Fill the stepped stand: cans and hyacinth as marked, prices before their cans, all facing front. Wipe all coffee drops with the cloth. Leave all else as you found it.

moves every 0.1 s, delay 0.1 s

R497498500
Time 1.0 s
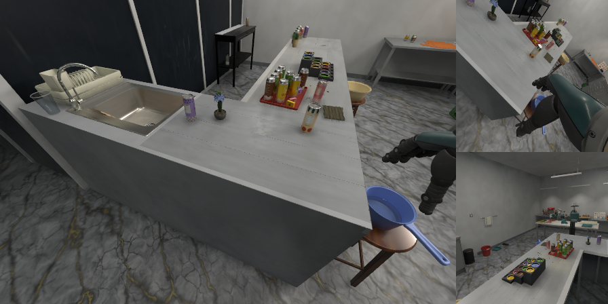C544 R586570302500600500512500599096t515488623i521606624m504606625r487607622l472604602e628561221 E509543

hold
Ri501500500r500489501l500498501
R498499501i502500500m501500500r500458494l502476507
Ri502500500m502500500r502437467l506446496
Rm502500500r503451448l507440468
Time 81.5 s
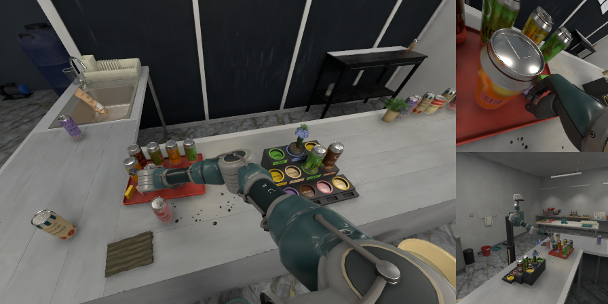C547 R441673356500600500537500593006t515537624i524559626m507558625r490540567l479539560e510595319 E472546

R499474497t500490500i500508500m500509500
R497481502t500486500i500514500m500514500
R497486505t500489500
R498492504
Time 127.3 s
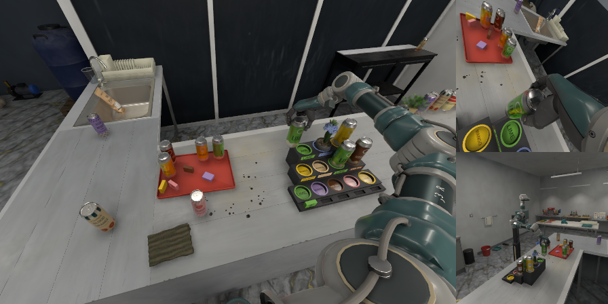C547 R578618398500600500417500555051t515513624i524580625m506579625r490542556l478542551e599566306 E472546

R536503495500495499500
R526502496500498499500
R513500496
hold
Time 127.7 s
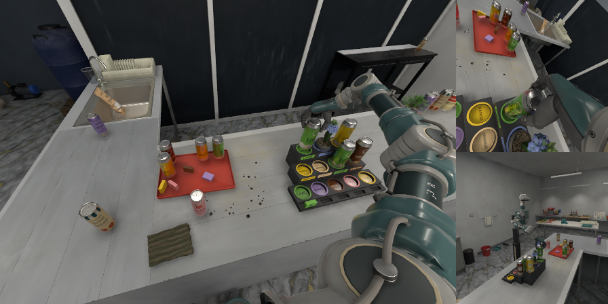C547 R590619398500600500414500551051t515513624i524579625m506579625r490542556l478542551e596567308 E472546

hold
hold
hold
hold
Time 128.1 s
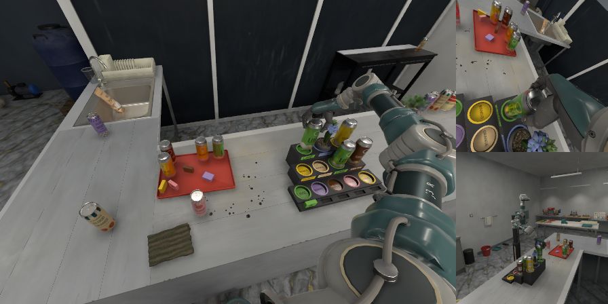C547 R590619398500600500414500551051t515513624i524580625m506579625r490542556l478542551e596567308 E472546

hold
hold
R500500497501500501500
R501503498
R501506498501500501500
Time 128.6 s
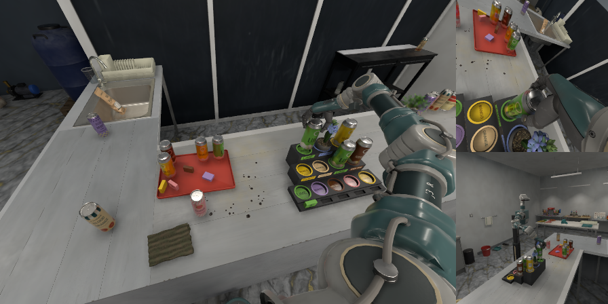C547 R590620398500600500414500551051t515513624i524580625m506579625r490542556l478542551e596567308 E472546

R499509498
R498510497t503523496r500501500
R498509497
R499506496
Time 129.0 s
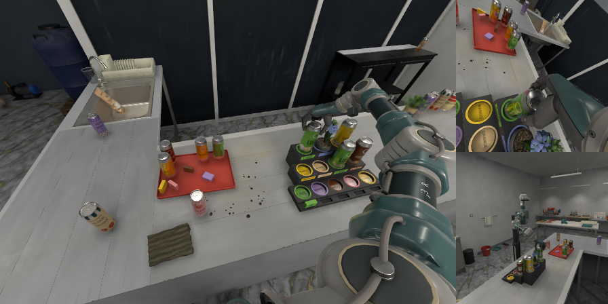C547 R591624399499600501414498551051t515513624i524580625m506578625r490543556l478542551e595569309 E472546

R499505496
hold
hold
hold
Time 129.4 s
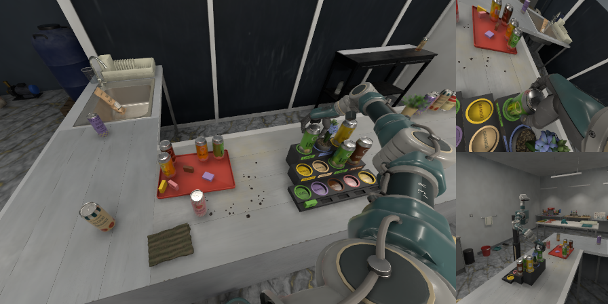C547 R591627398499600501414498551051t516513624i524580625m506578625r490543556l478542551e595570309 E472546

R498498497
R498499497t501517498i499491499m500493498
Rt500506500i500497500m500497500
Rt500499500i500501500m500501500
Rt500499500i500501500
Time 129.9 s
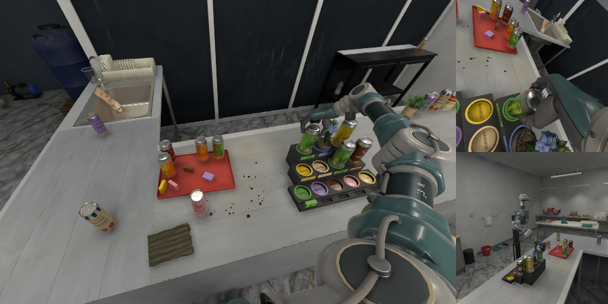C547 R591627399499600501414499551052t516512625i524580626m506579626r490543556l478542551e595570309 E472546

Rt500499500i500502500m500502500
Rt500498500i500502500m500502500
R499499497t500496500i500504500m500506500r500499501l500499501
Rt500497500m500505500r500500503
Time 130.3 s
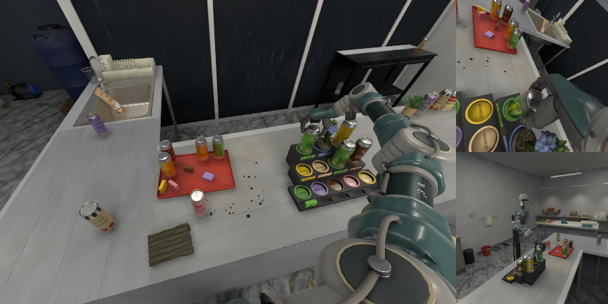C547 R591627399499600501414498551059t515509625i524583626m506583626r490543556l478542551e595570310 E472546

Rt500499500m500503500r500498506l501498505
Rr500499503l501499503
R499497497t500499500i499502500m500502500r500497504l501499506
R498486497500500499500r500498504
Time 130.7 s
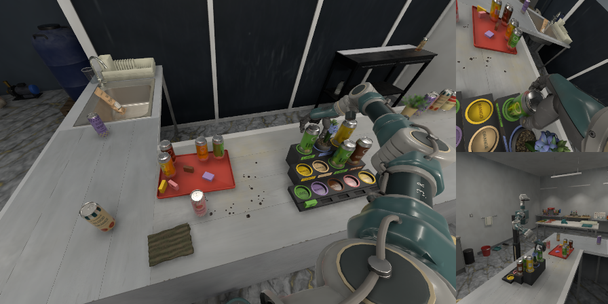C547 R591627399499600501414499551063t515507625i524585626m506586626r490541561l478540556e594570310 E472546

R495473496499500499500t500497500i500503500m500503500l500499504
R486463495i500503500
R475460494r500501501
R461468493500499500500r500501501
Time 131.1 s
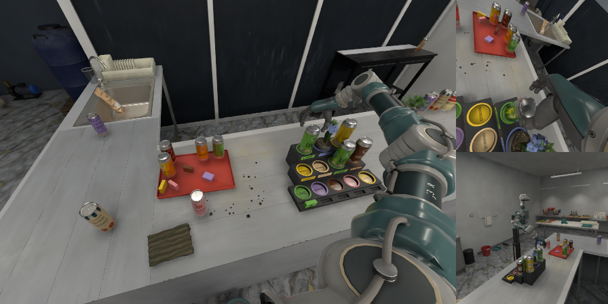C547 R586614398500600499414500551069t515505625i524589626m506589626r490539565l478539559e598566307 E472546

R450480492
R443492492500498500500
R442497492501498500500e500498502
R442499492501498500500
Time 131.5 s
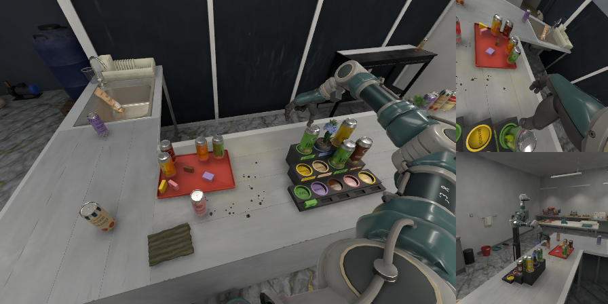C547 R567609395500600499413500549069t515505625i524589626m506589626r490540566l478539560e600564305 E472546

R442499492
R442501492500498501500
R442500492500498501500
R442500492500498500500
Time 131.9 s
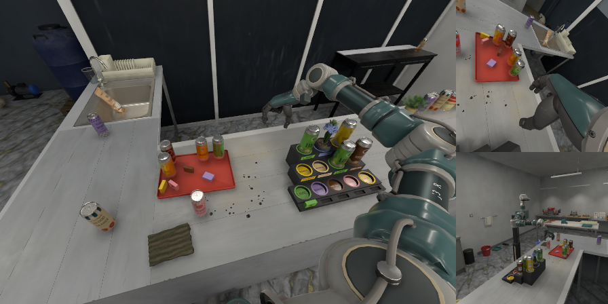C547 R541610392500600500412500547069t515505625i524589626m506589626r490540566l478539560e597566308 E472546

R442500492500498500500
R442500491e481505517
R442500491500498501500e479503518
R442499492e476504519
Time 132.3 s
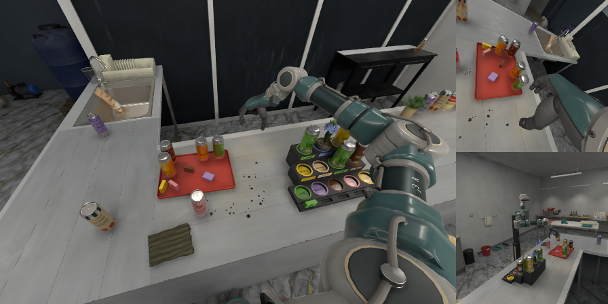C547 R518610389500600500411500545069t515505625i524589626m506589626r490540566l478539560e589568315 E472546

R442500492500498500500e472509519
R442500492501498500500e470508519
R442500491e468506519
R443500491500498500500e466505518
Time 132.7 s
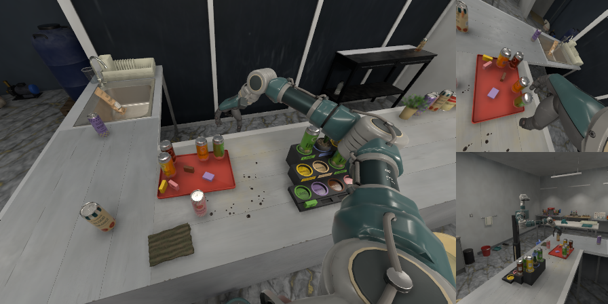C547 R494610385500600500410500543069t515505625i524589626m506589626r490540566l478539560e578571322 E472546

R443499491e462506518
R443500492500498500500e461504516
R442500492e458503515
R442500492501498501500e457502513
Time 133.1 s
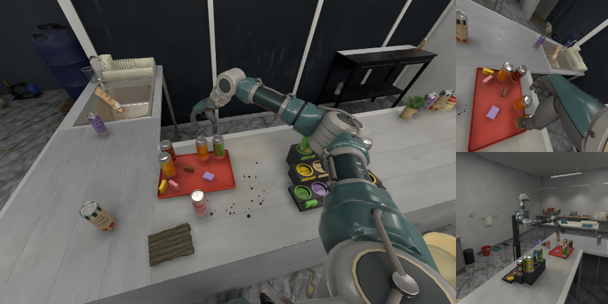C547 R471610382500600499408501540069t515505625i524589626m506589626r490540566l478539560e561572329 E472546

R442500491e455502511
R443500491501498500500e453500509
R443502491500498500500
R444507492
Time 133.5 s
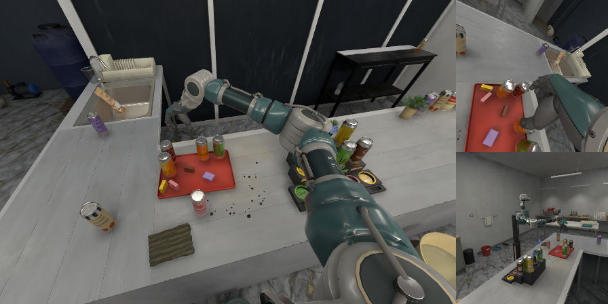C547 R448610379500600500407500538069t515505625i524589626m506589626r490540566l478539560e543572332 E472546

R448516492500499500500
R459531493501499500500
R472544495501499500500
R487549497
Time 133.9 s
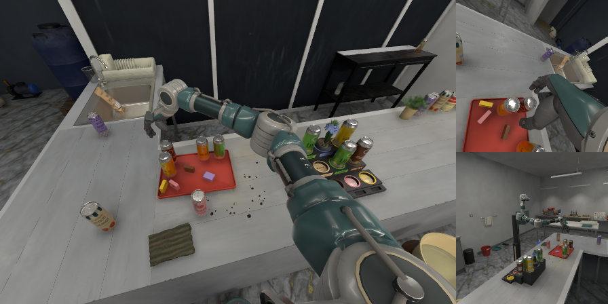C547 R431622377501600500407501536069t515505625i524589626m506589626r490540566l478539560e527577331 E472546

R496545498e490519494
R500536498e495514495
R500526498
R499514498
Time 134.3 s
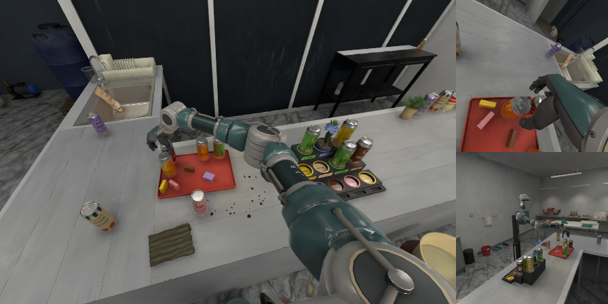C547 R430638377500600500407500536069t515505625i524589626m506589626r490540566l478539560e524583329 E472546

hold
hold
hold
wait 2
R500500498
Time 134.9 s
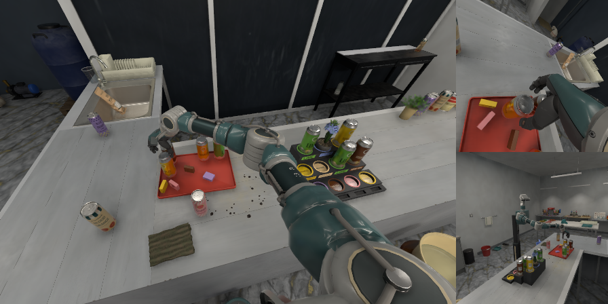C547 R429639377500600500407500536069t515505625i524589626m506589626r490540566l478539560e524584329 E472546

R501500498
hold
hold
hold
R499506499500499500500
